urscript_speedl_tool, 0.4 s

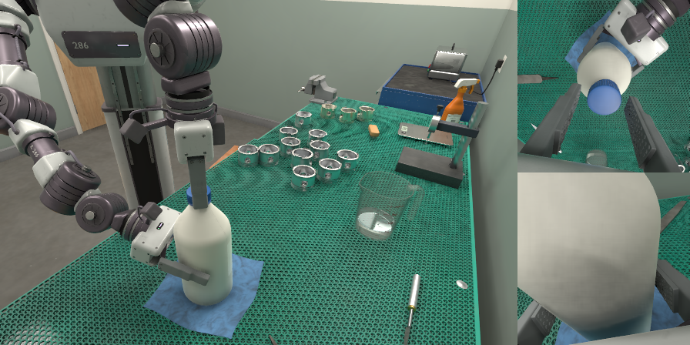R -75 437 379, 93 31 -19, -20 0 -98, 94. L -90 286 381, 0 100 0, -24 0 97, 56. Camera 1294, 2 54 84, 100 -3 0

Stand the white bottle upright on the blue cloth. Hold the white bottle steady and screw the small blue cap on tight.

speedl(in_tool([-0.001, 0.001, 0.000, 0.00, 0.00, 0.00]), a=5) # right
rq_move(0) # right
speedl(in_tool([0.001, 0.006, -0.074, 0.00, 0.00, 0.00]), a=5) # left
rq_move(117) # left
